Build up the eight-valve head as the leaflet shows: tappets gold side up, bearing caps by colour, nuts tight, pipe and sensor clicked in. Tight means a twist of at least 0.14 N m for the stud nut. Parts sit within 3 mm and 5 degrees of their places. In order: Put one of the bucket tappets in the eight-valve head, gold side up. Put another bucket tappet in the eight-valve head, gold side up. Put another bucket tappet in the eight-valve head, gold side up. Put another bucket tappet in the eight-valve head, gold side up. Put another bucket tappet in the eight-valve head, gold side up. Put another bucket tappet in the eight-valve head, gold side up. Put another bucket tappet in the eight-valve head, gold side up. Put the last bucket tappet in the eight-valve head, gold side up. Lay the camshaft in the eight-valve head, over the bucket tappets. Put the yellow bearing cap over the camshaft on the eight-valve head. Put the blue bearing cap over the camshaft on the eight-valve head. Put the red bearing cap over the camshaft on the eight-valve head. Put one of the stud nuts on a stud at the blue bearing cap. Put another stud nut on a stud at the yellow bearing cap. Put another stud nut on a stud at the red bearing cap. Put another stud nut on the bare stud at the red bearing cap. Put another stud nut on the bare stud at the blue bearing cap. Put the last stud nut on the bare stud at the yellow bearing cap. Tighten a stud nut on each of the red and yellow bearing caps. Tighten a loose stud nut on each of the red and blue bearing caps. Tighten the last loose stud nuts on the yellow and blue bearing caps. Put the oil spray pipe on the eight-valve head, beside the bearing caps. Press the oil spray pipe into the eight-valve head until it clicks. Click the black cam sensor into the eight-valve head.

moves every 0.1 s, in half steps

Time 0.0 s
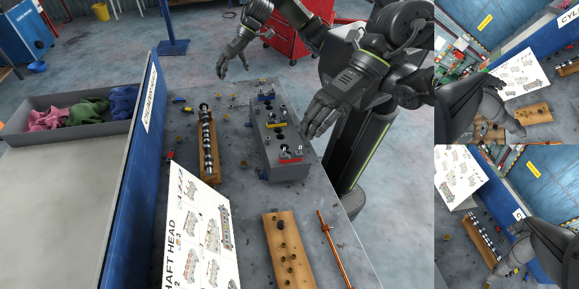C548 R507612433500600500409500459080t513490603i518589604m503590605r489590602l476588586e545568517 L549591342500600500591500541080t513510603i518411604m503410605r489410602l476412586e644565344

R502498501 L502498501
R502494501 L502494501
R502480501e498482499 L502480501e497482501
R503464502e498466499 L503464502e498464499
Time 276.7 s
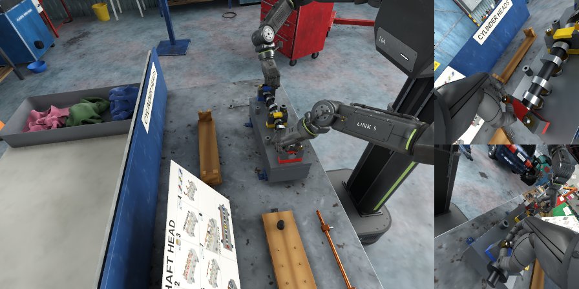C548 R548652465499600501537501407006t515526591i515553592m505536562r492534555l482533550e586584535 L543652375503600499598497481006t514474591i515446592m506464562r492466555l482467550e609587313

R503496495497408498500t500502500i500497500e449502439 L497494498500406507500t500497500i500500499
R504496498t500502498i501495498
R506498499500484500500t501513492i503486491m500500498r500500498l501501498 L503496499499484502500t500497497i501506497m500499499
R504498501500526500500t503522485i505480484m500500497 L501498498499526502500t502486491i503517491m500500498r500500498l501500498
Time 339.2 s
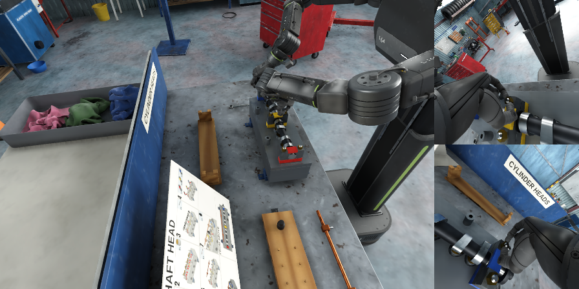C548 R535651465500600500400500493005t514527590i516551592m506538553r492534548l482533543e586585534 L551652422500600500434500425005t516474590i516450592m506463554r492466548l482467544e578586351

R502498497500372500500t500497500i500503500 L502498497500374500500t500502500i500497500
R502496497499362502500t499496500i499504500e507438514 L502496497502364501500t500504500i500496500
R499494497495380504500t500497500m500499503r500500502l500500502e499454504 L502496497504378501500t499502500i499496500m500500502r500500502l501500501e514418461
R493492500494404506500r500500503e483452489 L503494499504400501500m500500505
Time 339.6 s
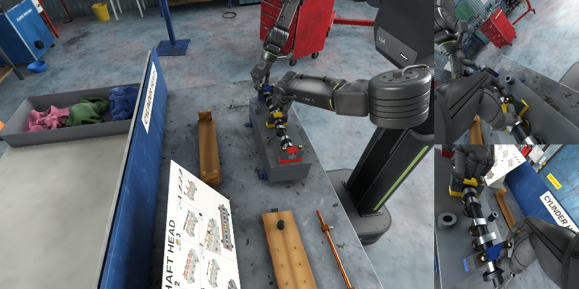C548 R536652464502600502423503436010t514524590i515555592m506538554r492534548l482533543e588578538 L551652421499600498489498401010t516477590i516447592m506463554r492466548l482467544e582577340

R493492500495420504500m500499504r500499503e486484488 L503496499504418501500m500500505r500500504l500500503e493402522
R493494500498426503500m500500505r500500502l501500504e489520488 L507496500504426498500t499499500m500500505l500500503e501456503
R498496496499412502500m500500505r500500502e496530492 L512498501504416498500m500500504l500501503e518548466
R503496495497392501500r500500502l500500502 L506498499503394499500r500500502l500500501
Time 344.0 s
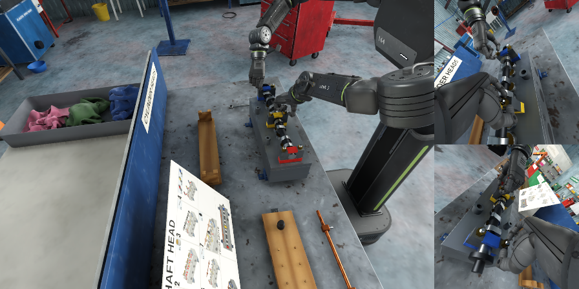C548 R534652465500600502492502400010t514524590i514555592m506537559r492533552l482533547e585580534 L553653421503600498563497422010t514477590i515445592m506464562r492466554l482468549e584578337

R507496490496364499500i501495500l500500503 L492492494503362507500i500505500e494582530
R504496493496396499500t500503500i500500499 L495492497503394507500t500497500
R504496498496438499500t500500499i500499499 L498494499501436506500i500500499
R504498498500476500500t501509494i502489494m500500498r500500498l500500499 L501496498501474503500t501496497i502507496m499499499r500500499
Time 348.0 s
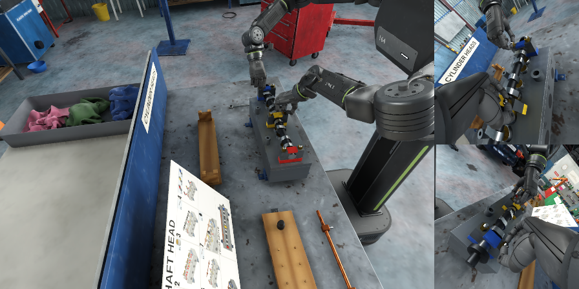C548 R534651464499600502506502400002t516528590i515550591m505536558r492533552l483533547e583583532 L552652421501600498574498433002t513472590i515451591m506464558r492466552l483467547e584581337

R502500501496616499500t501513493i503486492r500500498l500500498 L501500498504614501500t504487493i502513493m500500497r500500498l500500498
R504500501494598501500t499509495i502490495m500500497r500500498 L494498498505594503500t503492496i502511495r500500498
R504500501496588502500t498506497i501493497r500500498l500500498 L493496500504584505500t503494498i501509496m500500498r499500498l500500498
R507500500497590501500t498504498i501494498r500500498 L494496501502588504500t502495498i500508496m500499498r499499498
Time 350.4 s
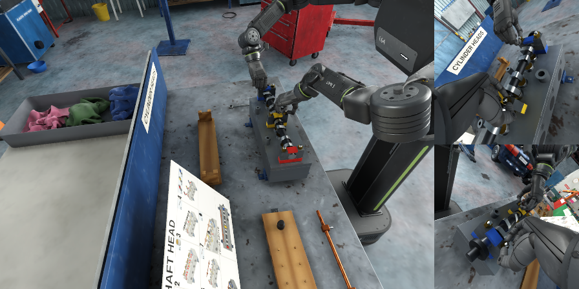C548 R534652464500600500539500408004t514527591i515552592m505537563r491534555l482533550e579584526 L552652420502600499592498461005t515473591i515448592m506463563r492466556l482468550e584587339

R504498498498464499500t501510494i502488493m500500498r500500498l501500498 L500496500502460504500t500500499i500503498
R504498498500494500500t503520487i505481486m500500497 L503498499499494502500t501488493i502513492m500500498r500500498l500499499
R503498499502540501500t503523485i505479484r500500497 L503500499499542502500t503479486i505520486m500500497l500500498
R502498501502588501500t503521486i505480485m500500497l501500498 L503500499498588499500t503477484i504521484r500500497l501500498e513458463
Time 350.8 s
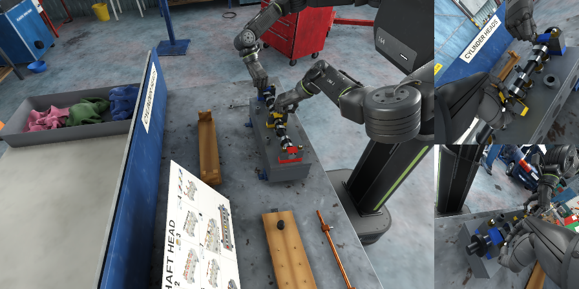C548 R535652464500600499548500412002t515528590i515550591m505537560r491534553l482533548e578585524 L551652421500600500596500471003t514473590i518452590m506463561r492466554l482467549e583589340

R502498501502620501500t502521487i504480486r500500498 L503500499498620499500t504480488i501518488m500500497l501500498
R501498503500634500500t502518489i504482488m500500497r500500498l500500498 L503500499501634498500t504483491i502515491m500500497r500500498l501500498e493396493
R503500502497626501500t501514492i503485491r500500498l500500498e533476541 L503500499503626499500t504484491r500500498l500500498e482390519
R503498502494610501500t500510494i502489494m500500497r500500498e528458533 L498498499503608502500t504487493i502513493m500500497r500500498l500500498e482416531
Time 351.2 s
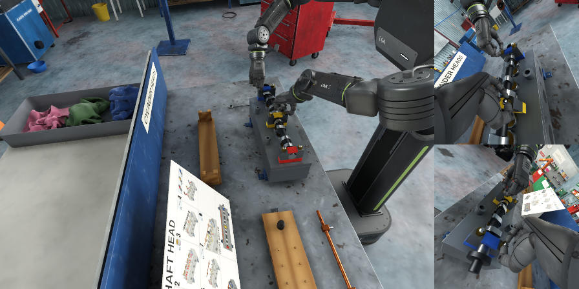C548 R534652464500600502483502402002t516529590i515550591m505537557r492534551l482533546e585581535 L552652421502600498555497417002t513472590i516450591m506463558r492466552l483467547e583575338

R504498501494596501500t499507496i501491496r500500498l500500498e519468522 L496498499504590505500t503491496i501511495r500500498l500500498
R506498499496588499500t498504498i500494498m500500498r500500498 L493498500504584505500t503495498i500508497m500500497r500500498
R508500498497594501500t499503498m500500498r500501498l500501498 L496498499503592502500t502496498i501506497r500500498l500499498
R506500499499606502500i501494497 L499498502503608499500t500497499i501505498m500500498r500499498e492576523
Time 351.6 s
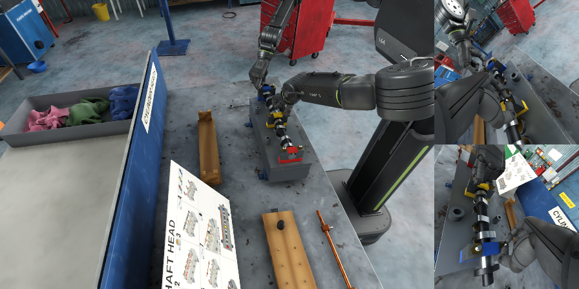C548 R535651465501600501436502423002t514529589i515551592m505537554r492534549l482533544e588577538 L551652421500600498508498400003t516473590i515451592m506463554r492466549l482467544e582576339

R503500499498622503500t501502499i501494497m500501499 L503498502504624498500t499498499i501504498m500499499
R502498501498636506500t501502500i501493496r500501499l500501500 L505496503504638498500t499497499l500499500
R502496501498622506500t501505499i502490495 L506496502505620496500i501506497r499499499l500499500e472536582
R500496500498582506500t501507498i502488494l500501500 L506496502505580496500t499496499
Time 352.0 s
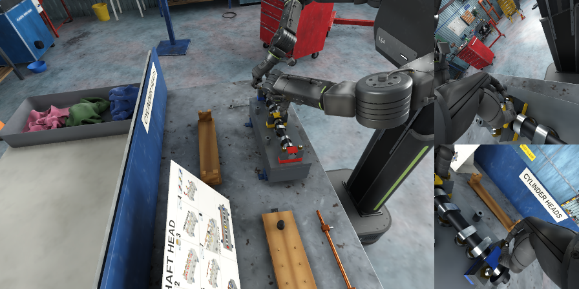C548 R535652465502600501404502473003t514529589i515551592m505538553r492535548l482534543e586584535 L551652421499600498450498414003t516473590i515451592m506462553r492465548l482466544e579585349

Rt501508497r500501499 Ll500499499
Ri502490494 Lt499495498i501507497r500499499
R503498499t501506497i502492495m500500499 Lt499496499i501505498
Rt500504498i501494496 Lt499498499i500503498m500500501r500500501l500501501
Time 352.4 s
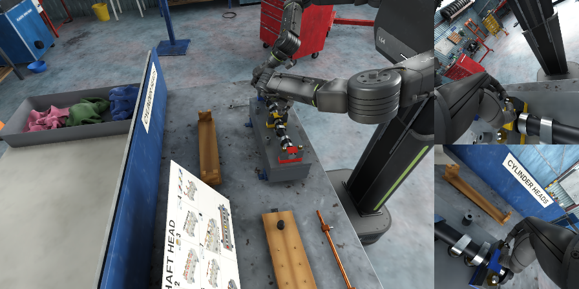C548 R535651465500600500400500499003t514528590i515549592m505538553r492536547l482535543e585586533 L552652421501600500430501429004t515473591i515452592m506462553r491464547l482465543e578586352

Rt500503499i501495497 Lm500501502r500501502l501501502
Rt500502500i500497498 L502498501500502500500i501502499l500500501
R503500499500506500500t500501500i500499500 L502498501500506500500t500499500i500501500m500500499r500500499
R503500499500502500500t500499500i500501500 L502500501500502500500t500501500i500499500l500500499
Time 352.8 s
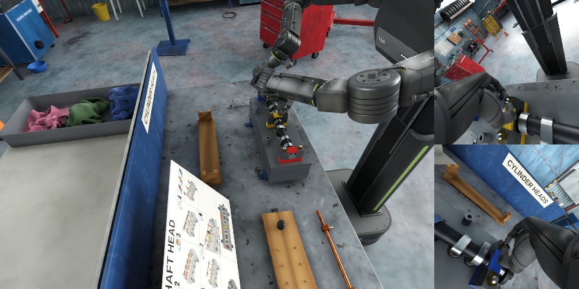C548 R535651465500600500400500499003t514528590i515549592m505538552r492536547l482535543e585586533 L552652421501600500429501430004t515474591i515451592m506463555r491465548l482465544e577586353

R501502498500462500500i500501500 L501500498499462502500l500500499
R501502498500414500500t500498500i500502500 L499500497499414502500t500502500i500498500r500499499e524488435
R504500498500376500500t500497500i500503500 L501500496499376502500t500502500i500497500e531470417
R505498496497362501500t500495501i500504500 L501498496502362501500t499504500i499493500m500500501r500500501l500500501e526444428
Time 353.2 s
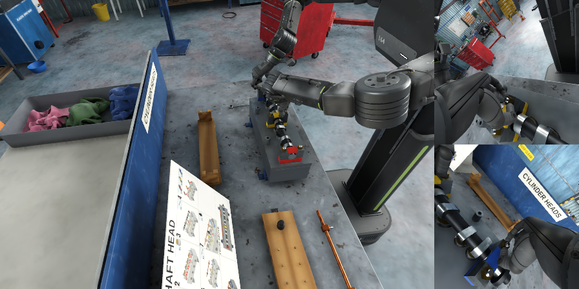C548 R535652465501600501403501474006t514526590i515551592m505538552r492536547l482535543e588583537 L551652421500600499449499414007t515476591i515450592m506463553r492464547l481465543e580584345

R501494496496374502500t500497500i500503500 L502496497504374501500t499502500m500501505
R496492499495396504500t500499500i500502500 L503496499506394502500t499500500i499497500m500500505r500502505l501502504
R490492501495414504500 L506496499506412499500m500500505r500501503l501501503e497414508
R493494500497420505500i499502500m500499504r500500501l500499502e491520489 L509496501504420498500m500500504r500502504l501502503e503466495
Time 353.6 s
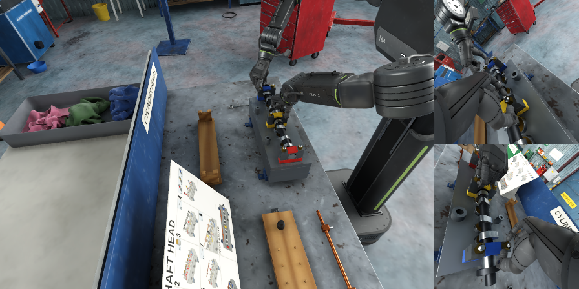C548 R535652464501600501446502416011t514523590i515555592m505538552r492536547l482535543e587576537 L551653421499600498521498402011t514478591i514444592m506463558r492466551l482467546e582571341

R497496498498406503500i499501499m500499505r500498505l500499503e496526492 L510498499504410498500m500500504r500501504l501501502e517542471
R503496495497388501500i500499499m500499508r500497506l501498506e473552468 L506496499503390499500i500501500l500500503e524594463
R506496492496370499500t501505501i501495500m500500507r500498507l501499505 L498496496502370504500t500495500i501505500r500500503
R505496489496358499500t500505500 L492494494503354507500l500500502e501598520
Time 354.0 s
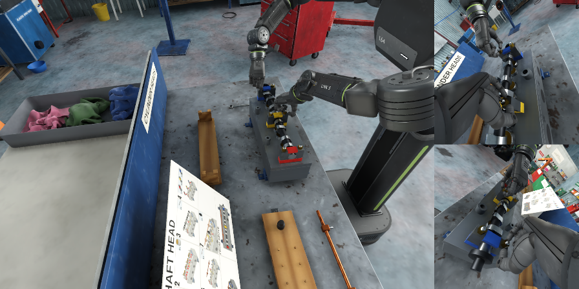C548 R534652465500600502500502400009t514524590i515555592m505536560r492533553l482533549e584582533 L553653421503600498568497427010t514476591i515444592m506463562r492467555l482467549e584580337

R506494492496376499500t500504500i500495500 L492492494503372507500i500501499e492572533
R504496493496414499500i500501500 L494494491503410507500e491544532
Rt500501500i500501499 Lt500501500
R505496496500488500500t500499500 L502498497501486503500t500495497i501508497m500500499r500499499l500500499
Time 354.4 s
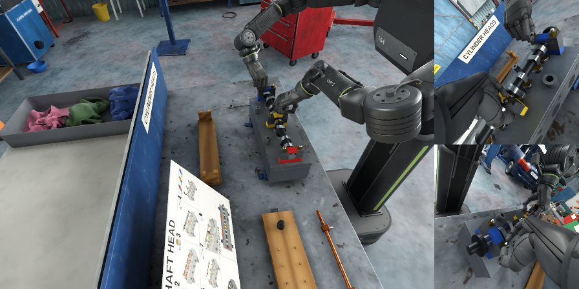C548 R535652464500600499552499415005t514527591i515553592m505537562r492533555l482533550e577586524 L551652420501600500597500475007t515474591i515445591m506463562r492467556l482467550e583589341

R503498499500524500500t501508495i502488494m500500499r500501499l500500499 L502498501499530502500t502485491i504517491m500500497r500500498l500500498
R502498501502558501500t502519488i504479487m500500497r500500498l500500498e523490534 L502500501500580500500t503477484i505523484r500500497l501500498e513462463
R502500501500584500500t504525482i506477482r500500497 L502500501498618499500t504476483i505521485m500500497l501500498
R502498501500596500500t503523484i505479484m500500497l501500498 L504500501501636498500t504475482m500500497r500500498l501499498
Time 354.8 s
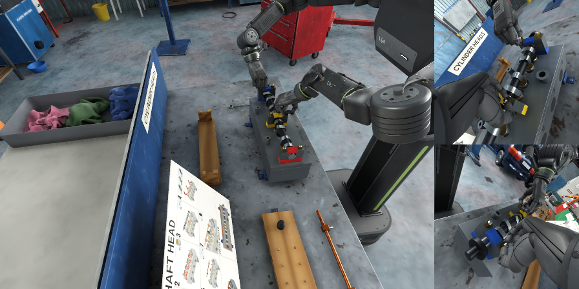C548 R534652464499600500532500405003t515528590i516549590m505537560r492533553l482533548e580585528 L551652420501600499584499446003t514472590i515450590m506463559r492467553l482467548e584585337

R502498501498584499500t501513493i502488493m500500499r500500499l500500499e529490539 L503500502503632499500i505522485r500500498l501500498e484388516
R504498501498558499500t499500500i500500499m500500502r500500501l500500501 L502498501503610502500t504477484i505521486m500500497r500500498l500500498e479406534
R504500501497532501500t499499500i499501500e512488515 L496498502504590505500t504481487i504519488r500500498l500500498e486468522
Rt500498500i499502500 L496498502504580505500t505485491i503515491m500500498e501538498
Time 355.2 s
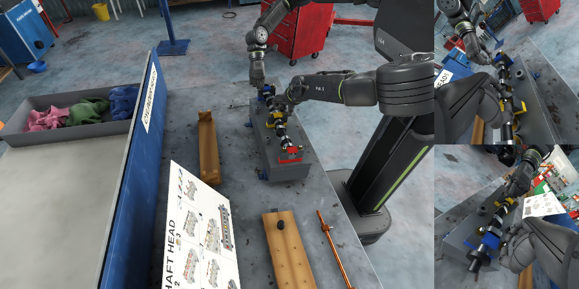C548 R534652464500600500495500400004t514527590i516550590m506537561r492533553l482533548e585583534 L552652421502600498533498406002t513472590i515450591m506463556r492467551l482467546e582571339

R503494499500484500500t500497500i499503500r500500501 L496498502505564503500t501492496i501507496m499500500
R502488497500448500500 L499498502504544501500t498499500i500499500m500500501r500500501l500500501
R501486496500420500500t500498500i499503500 L499494502503504499500t498500500i500498500m500500502
R502490497500408500500i499503501m500500501r500500501l500500501e455512441 L500488500500462500500t498501499i500497500e500466500
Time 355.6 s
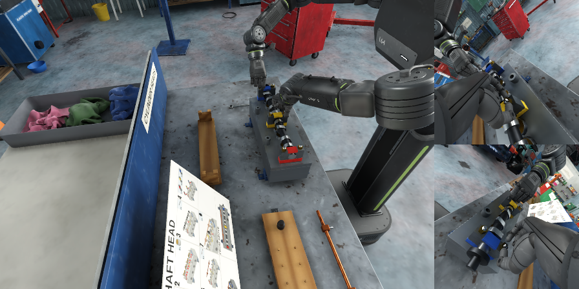C548 R535651464500600500508500400007t514525590i515553590m506537561r492533554l482533549e583584531 L551652421500600500507500400004t514473591i515450591m505463556r492467551l482467545e583578338

R504494498500420500500t500499500 L501486498500430500500t498502499i499497500e504468491
R506496499500448500500 L506488499500412500500t498503499i499496500
L507492500503418499500t500504500m500500501r500500501l501500501
L503492502505442503500m500500503r500500502l500500501
